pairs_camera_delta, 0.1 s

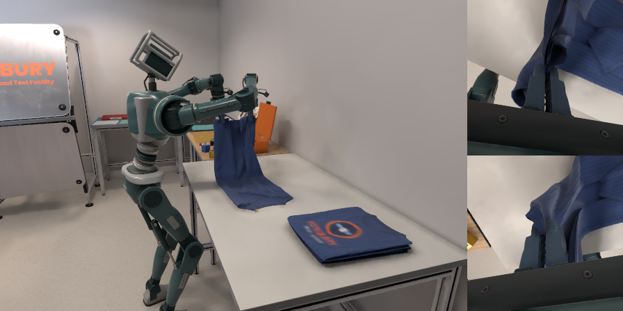R 90 -199 1620, -1 95 31, 24 31 -92, 4. L -61 -181 1562, 13 93 36, 52 25 -82, 4. Base. Camera 581, -1 -96 -28

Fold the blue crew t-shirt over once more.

R: position x=+4 y=+4 z=-7 rotation rx=+0.0 ry=+0.1 rz=+0.0 grip=-4 | L: position x=+4 y=+3 z=-7 rotation rx=+0.0 ry=-0.1 rz=+0.0 grip=-4 | base forward=+0 left=+0 turn_left=+0.0
